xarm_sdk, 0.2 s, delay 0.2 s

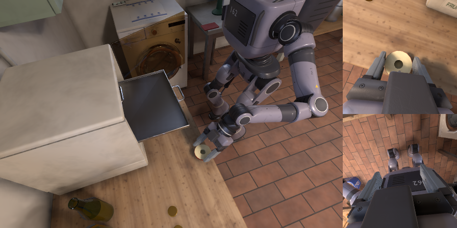R 278 22 388, 0 0 -100, 0 -100 0, 94. L 541 491 41, 66 10 -74, 15 -99 0, 65. Camera 700 729 681, -13 -58 -81, -95 31 -7
right.set_servo_cartesian([278.4, 22.1, 387.8, -180.0, 0.0, 0.0])
right.set_gripper_position(850)
left.set_servo_cartesian([540.9, 491.1, 41.2, -180.0, -42.3, 8.7])
left.set_gripper_position(590)

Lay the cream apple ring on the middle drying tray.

left.set_servo_cartesian([540.7, 529.8, 125.6, -180.1, -42.3, 10.5])
left.set_gripper_position(552)
